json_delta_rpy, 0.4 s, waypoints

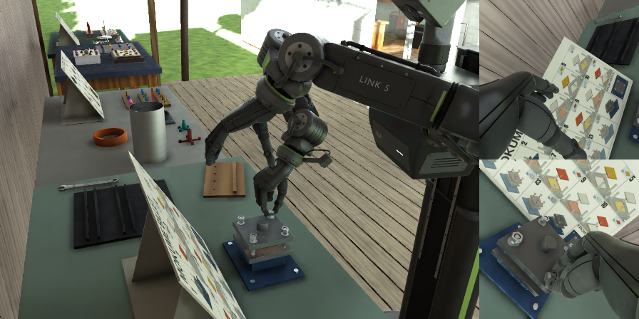R 448 111 103, 0 0 -100, 94 34 0, 3, tips 13 28 104, 13 50 106, 6 37 57, -8 35 51, -18 34 47. L 538 272 312, 0 0 -100, -94 34 0, 81, tips 13 10 103, 18 -89 104, 3 -90 105, -11 -90 102, -24 -88 86. Base. Camera 641 927 619, -13 -90 -42, -99 15 0

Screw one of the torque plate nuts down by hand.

{"right": {"position": {"x": -0.2, "y": -0.1, "z": -0.2}, "grip": 0.06, "thumb": {"thumb_x": -9.7, "thumb_y": -0.5, "thumb_z": 0.0}, "index": {"index_x": 9.5, "index_y": 1.0, "index_z": -0.1}, "middle": {"middle_x": 0.0, "middle_y": 0.0, "middle_z": 3.0}, "ring": {"ring_x": 0.0, "ring_y": 0.0, "ring_z": 3.1}, "little": {"little_x": 0.0, "little_y": 0.0, "little_z": 2.2}}, "base": {"forward": -0.1, "left": 0.1, "turn_left": 0.0}}
